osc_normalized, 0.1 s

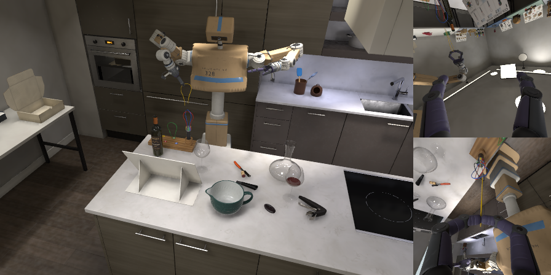R 393 -215 479, -21 46 -87, -91 -41 1, 0, tips 0 -8 130, 0 4 131. L 329 248 559, 57 -82 -7, 81 55 20, 126, tips 0 75 146, 0 -74 147. Base. Camera 2128 50 1190, -84 -5 -53, -7 100 2

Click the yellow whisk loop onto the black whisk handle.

[0.008, 0.018, 0.001, 0.005, -0.002, 0.008, 1.00, 0.000, 0.000, 0.000, 0.000, 0.000, 0.000, 0.002, -0.002, 0.000, 0.000, 0.000, 0.000, -1.00, 0.000, 0.000, 0.000, 0.000, 0.000, 0.000, 0.000, 0.000, 0.000]
